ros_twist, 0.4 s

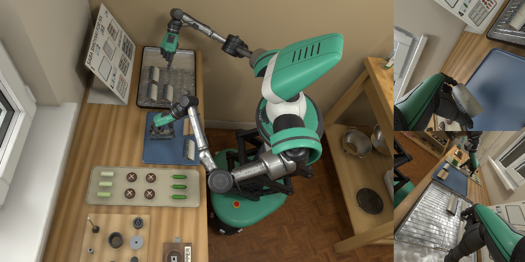R 528 -384 117, 0 -1 -100, 25 97 -1, 71, tips 15 -12 123, 16 103 125, 6 44 75, -10 40 66, -22 39 60. L 560 43 90, 0 31 -95, -99 13 5, 60, tips 15 4 125, 15 -97 126, 6 -45 64, -10 -43 57, -22 -42 52. Base. Camera 560 723 1191, -12 -53 -84, -99 3 12

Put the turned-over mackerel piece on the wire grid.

right_twist: {linear: {x: 0.000, y: 0.000, z: 0.000}, angular: {x: 0.00, y: 0.00, z: 0.00}}
right_gripper: {position: 0.071}
right_thumb: {thumb_x: 0.000, thumb_y: 0.000, thumb_z: 0.000}
right_index: {index_x: 0.000, index_y: 0.000, index_z: 0.000}
right_middle: {middle_x: 0.000, middle_y: 0.000, middle_z: 0.000}
right_ring: {ring_x: 0.000, ring_y: 0.000, ring_z: 0.000}
right_little: {little_x: 0.000, little_y: 0.000, little_z: 0.000}
left_twist: {linear: {x: -0.040, y: -0.114, z: -0.003}, angular: {x: -0.04, y: 0.02, z: -0.70}}
left_gripper: {position: 0.045}
left_thumb: {thumb_x: 0.000, thumb_y: 0.000, thumb_z: 0.000}
left_index: {index_x: 0.000, index_y: 0.000, index_z: 0.000}
left_middle: {middle_x: 0.000, middle_y: 0.000, middle_z: 0.000}
left_ring: {ring_x: 0.000, ring_y: -0.002, ring_z: -0.004}
left_little: {little_x: -0.001, little_y: 0.000, little_z: -0.003}
cmd_vel: {linear: {x: 0.000, y: 0.000}, angular: {z: 0.000}}
